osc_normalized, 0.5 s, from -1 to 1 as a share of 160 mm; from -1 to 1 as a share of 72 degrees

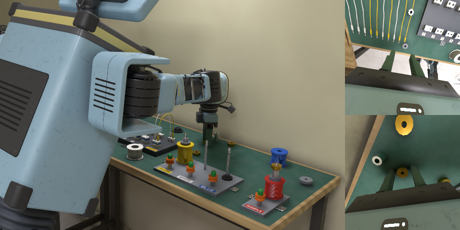R 638 -20 14, 0 0 -100, -64 -77 0, 44. L 360 365 161, -1 0 -100, 0 -100 0, 39. Base. Camera -593 -968 605, 70 64 -30, 68 -73 3

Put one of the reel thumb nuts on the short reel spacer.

[-0.001, 0.002, -0.001, 0.002, 0.003, 0.000, 0.99, 0.000, 0.000, 0.000, 0.000, 0.000, 0.000, 0.28, 0.000, 0.000, 0.000]
